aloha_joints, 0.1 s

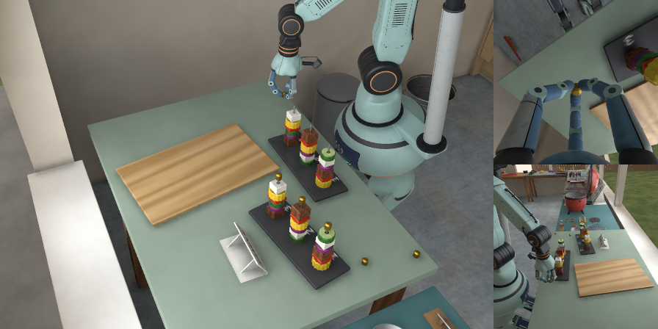R joints 24 -14 137 5 48 -57, 230 -106 105, -1 -1 -100, 87 50 -1, 9, tips 0 -11 145, 11 6 145, -12 6 145. Torso joints 191. Base. Camera 927 1045 1054, -32 -65 -69, -90 43 2
[0.417, -0.248, 2.391, 0.085, 0.836, -0.990, 0.06, 0.000, -0.011, 0.145, 0.011, 0.006, 0.145, -0.012, 0.006, 0.145, 0.191, 0.000, 0.000, 0.000]

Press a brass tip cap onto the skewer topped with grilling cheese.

[0.286, -0.305, 2.324, 0.063, 0.956, -0.840, 0.05, 0.000, 0.007, 0.134, -0.012, -0.007, 0.128, 0.012, -0.007, 0.129, 0.191, 0.000, 0.000, 0.000]
